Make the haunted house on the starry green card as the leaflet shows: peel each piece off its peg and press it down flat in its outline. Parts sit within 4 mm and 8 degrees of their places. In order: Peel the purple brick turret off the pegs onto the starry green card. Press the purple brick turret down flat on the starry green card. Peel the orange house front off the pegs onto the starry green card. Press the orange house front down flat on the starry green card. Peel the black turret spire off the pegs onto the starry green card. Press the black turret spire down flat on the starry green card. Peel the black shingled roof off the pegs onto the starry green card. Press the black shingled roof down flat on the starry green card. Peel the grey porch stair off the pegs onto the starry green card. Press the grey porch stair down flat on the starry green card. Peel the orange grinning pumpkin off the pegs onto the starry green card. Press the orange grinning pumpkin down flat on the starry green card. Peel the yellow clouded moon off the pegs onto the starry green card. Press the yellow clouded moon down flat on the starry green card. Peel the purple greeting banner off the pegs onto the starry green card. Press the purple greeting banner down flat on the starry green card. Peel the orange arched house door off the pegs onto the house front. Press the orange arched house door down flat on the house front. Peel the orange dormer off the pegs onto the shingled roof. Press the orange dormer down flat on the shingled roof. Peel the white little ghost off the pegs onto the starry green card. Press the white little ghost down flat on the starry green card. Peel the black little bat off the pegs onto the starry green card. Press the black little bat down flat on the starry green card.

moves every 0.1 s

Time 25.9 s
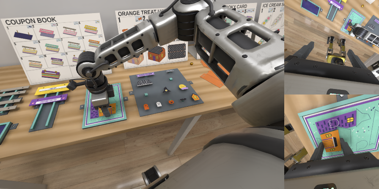C548 R463601317500600500475500597053e529520329 L423492281500600500589500547110e415465215 E473548

R500501500500500500506
hold
hold
hold
R500496500
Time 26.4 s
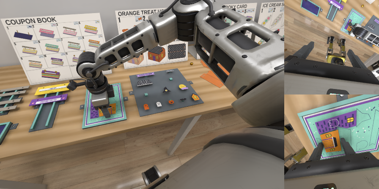C548 R463601317500600500475500597059e529520329 L423492281500600500589500547110e415465215 E473548

R500493500
R500494500
R500497500
R500498500
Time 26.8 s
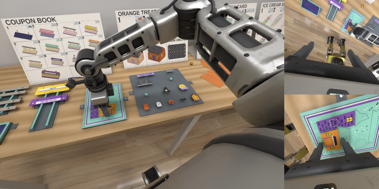C548 R463599317500600500475500597059e529519329 L423492281500600500589500547110e415465215 E473548

hold
hold
R500500500500500500460
R500500500500500500460
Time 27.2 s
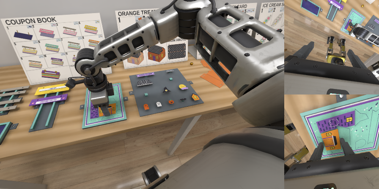C548 R463599317500600500475500597040e529519329 L423492281500600500589500547110e415465215 E473548

R500500500500500500460
R500500500500500500476
hold
hold
R500501500
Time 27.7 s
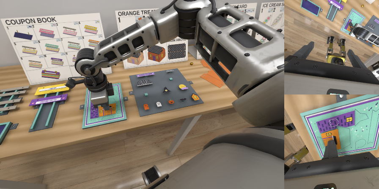C548 R463599317500600500475500597000e529519329 L423492281500600500589500547110e415465215 E473548

R500504500
R500506500
R500506500
R500505500
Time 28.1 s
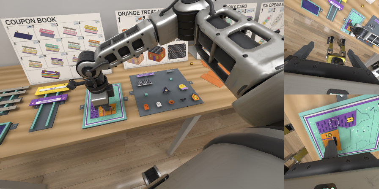C548 R463601317500600500475500597000e529520329 L423492281500600500589500547110e415465215 E473548

hold
hold
hold
R500499500
R501494500
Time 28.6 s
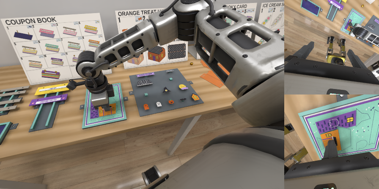C548 R463601317500600500475500597000e529520329 L423492281500600500589500547110e415465215 E473548

R508490503
R517488507500500500540e517489502
R529488513500500500540
R538490517500500500536
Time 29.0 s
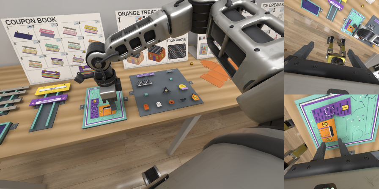C548 R472596321500600500475500597048e537516330 L423492281500600500589500547110e415465215 E473548

R544492519
R547493520
R548495521
R548496521e549498492
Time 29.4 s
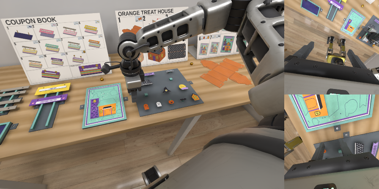C548 R492593330500600500475500597048e558515330 L423492281500600500589500547110e415465215 E473548

R548497521e546500489
R548498521e544504487
R548500521e542506485
R547501521
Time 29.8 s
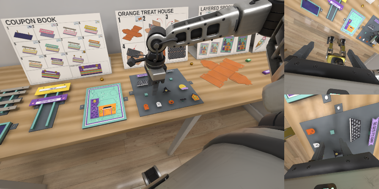C548 R513592339500600500474500597048e578517325 L423492281500600500589500546110e415465215 E473548

R543503519
R538504516
R528504512
R518503508
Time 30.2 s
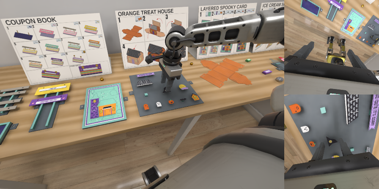C548 R527594346500600500474500597048e591520318 L423492281500600500589500547110e415465215 E473548

R509502504
hold
hold
hold
R500507500
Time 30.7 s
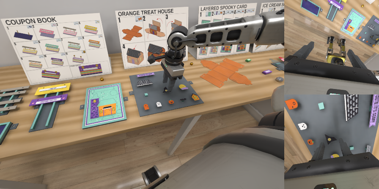C548 R529594346500600500475500597048e592521317 L423492281500600500589500547110e415465215 E473548

R500513500
R500513500
R500510500
R500506500
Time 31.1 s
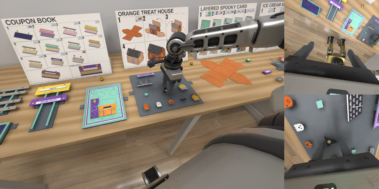C548 R529599346500600500474500597048e591522318 L423492281500600500589500547110e415465215 E473548

hold
hold
R500500500500501500460
R500500500500501500460
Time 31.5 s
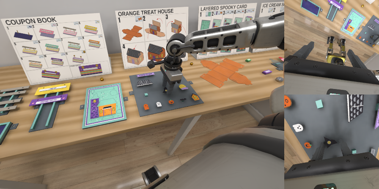C548 R529600346500600500475500597048e591523318 L423492281500600500589500547110e415465215 E473548

R500500500500500500460
hold
hold
hold
R500500500500500500460
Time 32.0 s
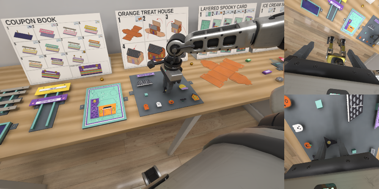C548 R529600346500600500475500597036e591523318 L423492281500600500589500547110e415465215 E473548

R500500500500500500490
R500499500500500500490
R500496500500500500490
R498493500
R490491499
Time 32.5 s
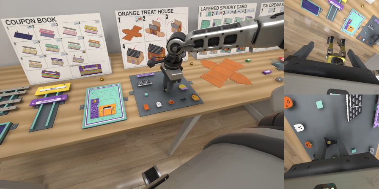C548 R528598346500600500475500597036e591522318 L423492281500600500589500547110e415465215 E473548

R481491498e484489509
R468491497e473488515
R458491496
R451493495
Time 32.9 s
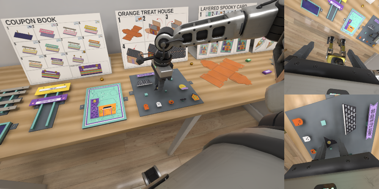C548 R516594345500600500475500597036e581518324 L423492281500600500589500547110e415465215 E473548

R448495495
R447497495
R448498495e452495511
R448499495
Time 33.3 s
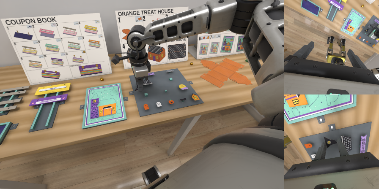C548 R496593343500600500475500597036e560516330 L423492281500600500589500547110e415465215 E473548

R447500495
R447501494
R448501495
R448502495
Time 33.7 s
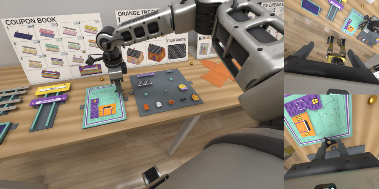C548 R470593340501600500475500597036e538518331 L423492281500600500589500547110e415465215 E473548

R449504495
R452504495
R459505496
R470505498
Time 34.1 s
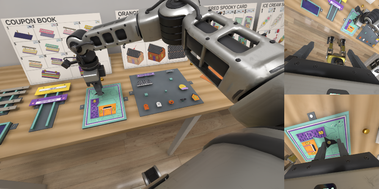C548 R450595338500600500475500597036e518522326 L423492281500600500589500547110e415465215 E473548

R481504499
R491502500
R497501501
hold
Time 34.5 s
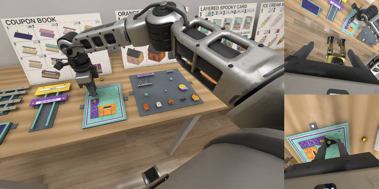C548 R444596337500600500475500597036e513524324 L423492281500600500589500547110e415465215 E473548

hold
R500506500
R500511500
R500512500
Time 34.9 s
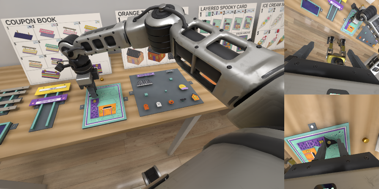C548 R444598337500600500475500597036e513526323 L423492281500600500589500547110e415465215 E473548

R500509501
R500505500
R500502500500500500510
R500500500500500500506
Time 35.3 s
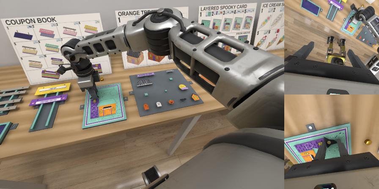C548 R444601337500600500475500597043e512527323 L423492281500600500589500547110e415465215 E473548

R500500500
hold
hold
R500498500
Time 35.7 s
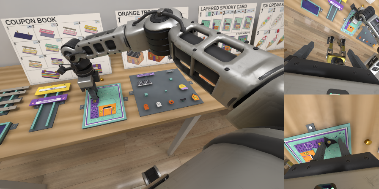C548 R444601337500600500475500597042e512527323 L423492281500600500589500547110e415465215 E473548

R500496500
R500495498
R499497496
R499498497
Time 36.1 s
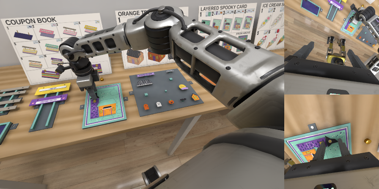C548 R444599336500600500475500597042e513526323 L423492281500600500589500547110e415465215 E473548

hold
hold
R500500500500500500460
hold
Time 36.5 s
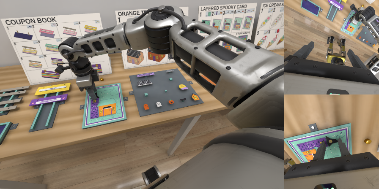C548 R444599336500600500475500597025e513526323 L423492281500600500589500547110e415465215 E473548

hold
hold
R500501500
R500504500
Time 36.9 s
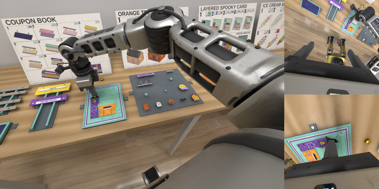C548 R444599336500600500475500597000e513526323 L423492281500600500589500547110e415465215 E473548

R500507500
R500506500
R500505500
hold
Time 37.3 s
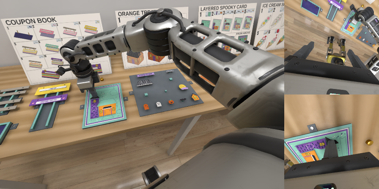C548 R444601336500600500475500597000e512527323 L423492281500600500589500547110e415465215 E473548

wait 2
R500499500
R502494500e501491500
R508489503e509487503
R517487507500500500540e518490508
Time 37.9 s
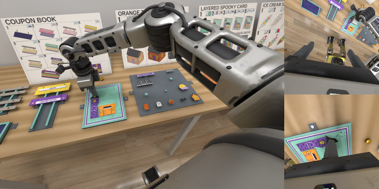C548 R445598337500600500475500597000e514524324 L423492281500600500588500547110e415465215 E473548

R529488511500500500540e530490512
R539489515500500500540e539487513
R546491517499500500510
R549492518
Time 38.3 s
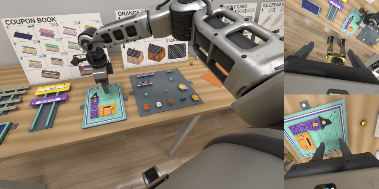C548 R461594343500600500475500597046e529520329 L423492281500600500589500547110e415465215 E473548

R550495519
R549497519
R550499519
R549500518
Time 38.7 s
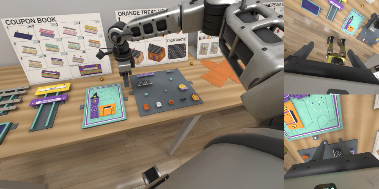C548 R482592351499600500475500597046e549518331 L423492281500600500589500547110e415465215 E473548

R545502516e535499497
R539503514e529499496
R529504511
R519504508
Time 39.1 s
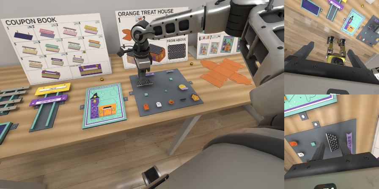C548 R499594357499600500475500597046e563519330 L423492281500600500589500547110e415465215 E473548

R509503504
hold
hold
R500507500
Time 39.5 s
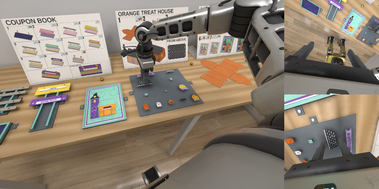C548 R502594358500600500475500597046e565519330 L423492281500600500589500547110e415465215 E473548

R500513500
R500514500
R500510500
R500505500
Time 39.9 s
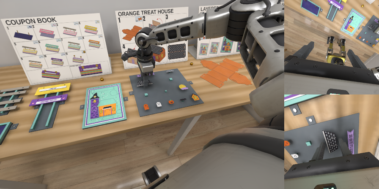C548 R502599358500600499475501597046e564521330 L423492281500600500589500547110e415465214 E473548

hold
hold
R500500500500499500460
R500500500500499500460
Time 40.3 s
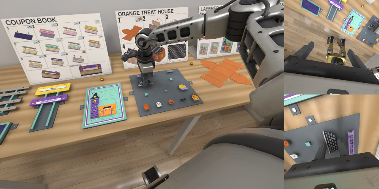C548 R502600358500600499474501597034e564522330 L423492281500600500589500547110e415465215 E473548

R500500500500500500464
hold
hold
R500496500
R499492499
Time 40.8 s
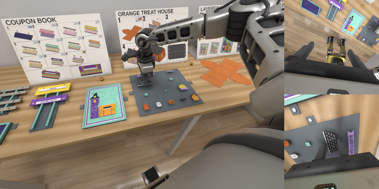C548 R502599358500600500474500597034e564521330 L423492281500600500589500547110e415465214 E473548

R492490494
R484489489
R474489482
R465490475
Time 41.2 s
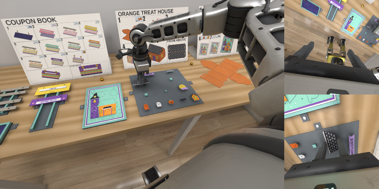C548 R495595354500600500474500597034e560519331 L423492281500600500589500547110e415465215 E473548

R459494470e469491502
R456497469
R455499469
R456502469
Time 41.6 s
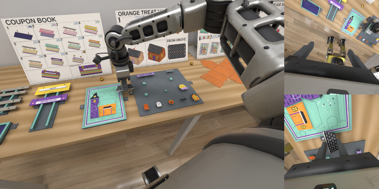C548 R477593340500600500474500597034e545517331 L423492281500600500589500547110e415465215 E473548

R460504471
R466506475
R475506482
R483506488
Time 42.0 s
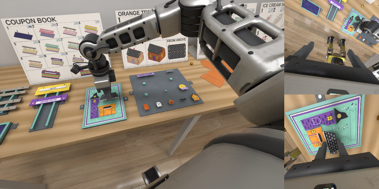C548 R462595330500600500474500597034e531518329 L423492281500600500589500547110e415465215 E473548

R492504494
hold
hold
hold
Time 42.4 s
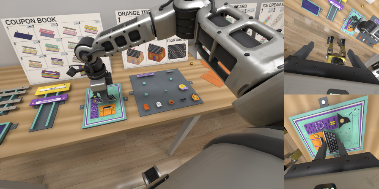C548 R460596328500600500474500597034e529519329 L423492281500600500589500547110e415465215 E473548

R500505501
R500511501500501500500
R500512500
R500509500
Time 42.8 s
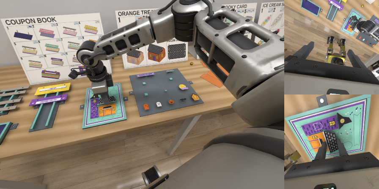C548 R460599328500600500475500597034e528521329 L423492281500600500589500547110e415465215 E473548

R500505500
R500502500500500500510
R500501500501500500505
hold
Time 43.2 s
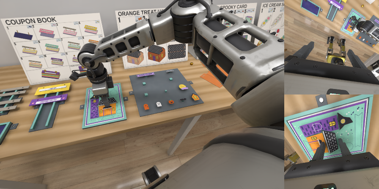C548 R460601328500600500475500597044e528522329 L423492281500600500589500547110e415465215 E473548

R500500500500500500500
hold
R500497501
R500495501
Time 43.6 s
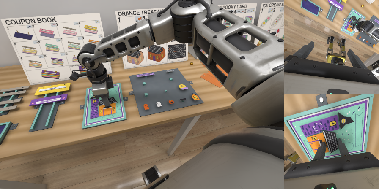C548 R460601328500600500475500597039e528521329 L423492281500600500589500547110e415465215 E473548

R500495500
hold
R500499499
R500500499500500500461
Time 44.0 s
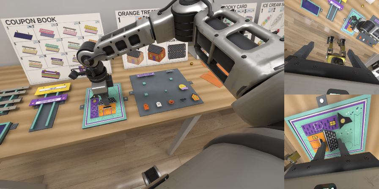C548 R460599328500600500475500597039e528521329 L423492281500600500589500547110e415465215 E473548

hold
R500500500
hold
hold
R500503500
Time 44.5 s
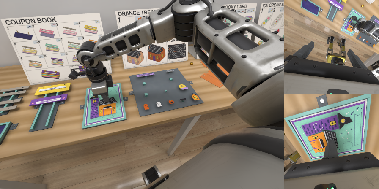C548 R460599328500600500475500597000e528521329 L423492281500600500589500547110e415465215 E473548

R500506500
R500507500
R500505500
hold
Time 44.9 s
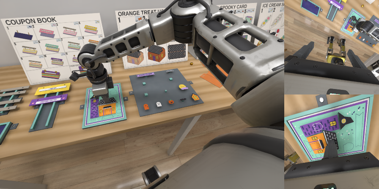C548 R460601328500600500475500597000e528522329 L423492281500600500589500547110e415465215 E473548

hold
R500499500
R501494501
R507490506
R516489511500500500524e515489502
